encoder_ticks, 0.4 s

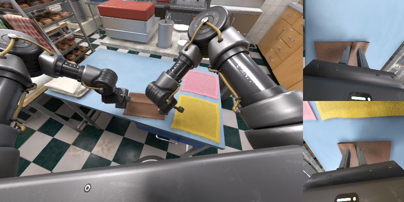R joints 104 -4 -130 125 -74 -31 144, 467 -119 884, 51 -12 -85, -83 21 -52, 21. L joints 99 17 -122 118 -56 -37 82, 528 111 884, 50 -13 -86, 83 -21 52, 22. Torso joints 733. Base. Head -6 54. Camera 124 -7 1418, 58 -6 -81, -10 -100 0
3228,2004,574,3475,1208,1695,3686,21,3172,2238,661,3391,1413,1632,2979,22,733,0,0,2048,1983,2666

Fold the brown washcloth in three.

3253,2066,641,3506,1259,1806,3613,28,3212,2242,684,3421,1367,1781,3016,28,733,0,0,2048,1983,2666
